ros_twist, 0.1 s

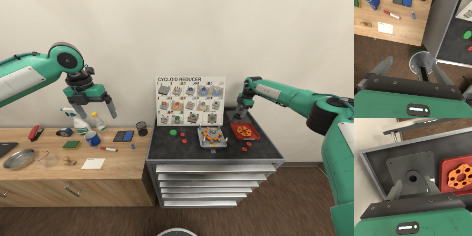R 772 -436 42, 0 1 -100, -100 0 0, 64. L 510 305 237, 0 0 -100, 0 -100 0, 110. Base. Camera 141 -1 530, 76 -1 -65, -1 -100 0

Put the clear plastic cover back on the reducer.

right_twist: {linear: {x: -0.002, y: -0.001, z: -0.031}, angular: {x: 0.00, y: 0.00, z: 0.00}}
right_gripper: {position: 0.064}
left_twist: {linear: {x: 0.000, y: 0.000, z: 0.000}, angular: {x: 0.00, y: 0.00, z: 0.00}}
left_gripper: {position: 0.110}
cmd_vel: {linear: {x: 0.000, y: 0.000}, angular: {z: 0.00}}
